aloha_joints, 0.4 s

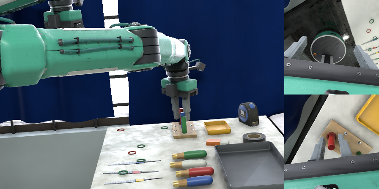R joints 84 10 -99 32 -86 77 -148, 824 -181 35, 4 0 -100, -17 -98 -1, 30. L joints 96 23 -79 92 -84 103 -109, 587 51 275, 0 0 -100, 0 -100 0, 110. Torso joints 601. Camera -387 -956 466, 77 59 -24, 59 -80 -8
[1.675, 0.393, -1.387, 1.611, -1.466, 1.790, -1.903, 1.00, 1.461, 0.172, -1.732, 0.556, -1.494, 1.338, -2.578, 0.28, 0.601]

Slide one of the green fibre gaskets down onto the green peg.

[1.675, 0.393, -1.387, 1.611, -1.466, 1.790, -1.904, 1.00, 1.541, 0.208, -1.723, 0.648, -1.483, 1.417, -2.408, 0.36, 0.601]
